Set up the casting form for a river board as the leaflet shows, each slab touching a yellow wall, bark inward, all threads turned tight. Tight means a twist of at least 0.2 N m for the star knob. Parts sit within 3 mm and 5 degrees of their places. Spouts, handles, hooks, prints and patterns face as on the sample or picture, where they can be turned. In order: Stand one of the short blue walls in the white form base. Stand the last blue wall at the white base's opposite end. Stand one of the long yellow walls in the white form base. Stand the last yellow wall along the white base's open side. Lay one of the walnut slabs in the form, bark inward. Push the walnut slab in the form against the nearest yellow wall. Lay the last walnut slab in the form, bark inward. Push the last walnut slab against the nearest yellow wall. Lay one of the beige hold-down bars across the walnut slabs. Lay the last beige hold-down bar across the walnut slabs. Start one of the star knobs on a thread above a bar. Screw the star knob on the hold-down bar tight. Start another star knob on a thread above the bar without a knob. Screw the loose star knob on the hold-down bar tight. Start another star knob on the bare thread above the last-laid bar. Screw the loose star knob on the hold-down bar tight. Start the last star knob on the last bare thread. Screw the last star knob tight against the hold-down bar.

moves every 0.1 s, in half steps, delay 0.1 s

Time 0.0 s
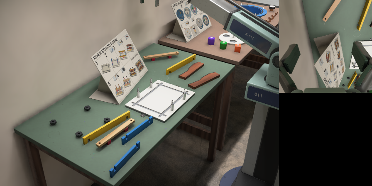C532 R515659745500600500581500441096e531609727

hold
B503500500
B511500500
B523500500
B535500500
B546500500
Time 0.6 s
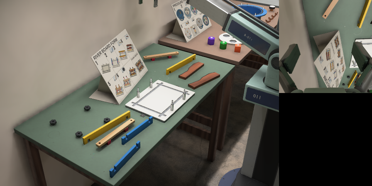C532 R512659741500600500581500441096e528609724

B554501499
B560501499
B564500499
B567500500
B567501500
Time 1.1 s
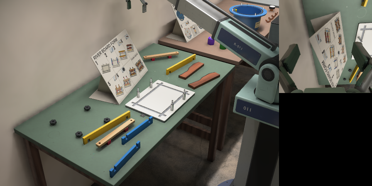C532 R494659716500600500580500441096e512608701

B566501499
B561500499
B555500500
B547501500
B538501500
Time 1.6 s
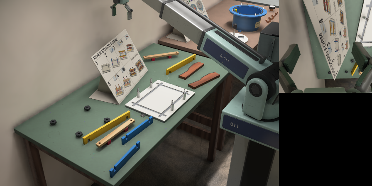C532 R475659690500600500580500441096e492609674

B527500500
B516500500
hold
hold
hold
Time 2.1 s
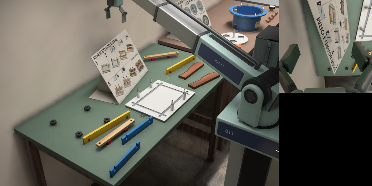C532 R469659681500600500580500440096e485609663

hold
hold
hold
R504512479
R509524455
R515540424500502500500
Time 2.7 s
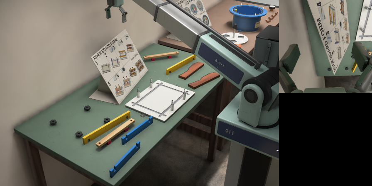C532 R469659681500600500580500440096e485609663

R519548402
R523556389
R523560381500502500460
R525562379500502500460
R525562379500502500460
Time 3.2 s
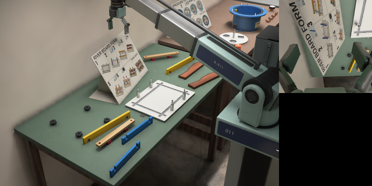C532 R473669662500600500580500440096e490618644

R525562379500502500460
R525562381500502500473
R525562379
R525562379
R525562379498502500500
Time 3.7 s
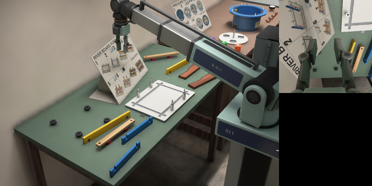C532 R478682637500600501579500438033e496630620

R523562381
R523562379
R525560379500502500500
R525560379
R525562379500502500500
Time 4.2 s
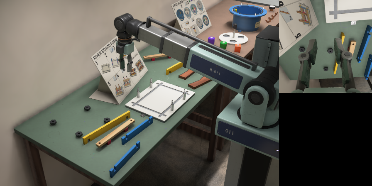C532 R483695611500600500578500438033e503642596

R525562381
R525562379498502500500
R525562379
R523562379498502500500
R525562381500502500500
